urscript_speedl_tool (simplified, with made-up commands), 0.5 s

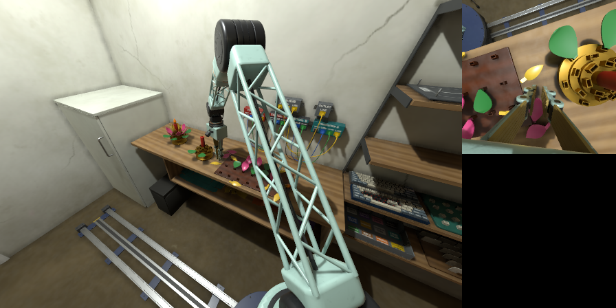R -82 658 852, 3 100 -5, -61 6 79, 16. Base. Head -20 37. Camera 682, 0 60 80, 100 0 0

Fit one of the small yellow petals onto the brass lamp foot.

speedl(in_tool([0.006, -0.007, -0.040, -0.01, -0.01, 0.33]), a=5)
rq_move(232)
set_base([0.000, 0.000, 0.000])
set_head([0.00, 0.00])
